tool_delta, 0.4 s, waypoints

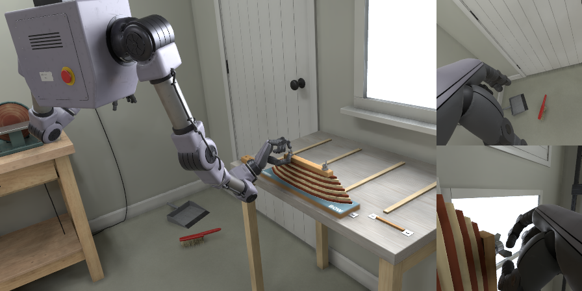R 203 528 1226, 98 2 -18, 13 -81 57, 8, tips 15 30 108, 22 62 109, 5 43 72, -11 40 63, -27 38 57. L -470 368 1593, 0 100 1, -51 1 -86, 96, tips 15 12 123, 26 -105 124, 5 -106 125, -16 -106 122, -39 -100 104. Base. Camera 661, -5 36 93, 99 13 0

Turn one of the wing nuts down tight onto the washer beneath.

R486521490510516493499t500500500i500500500m500500502r500501503l500500502 L499501500t500500500l500499499 B500500500
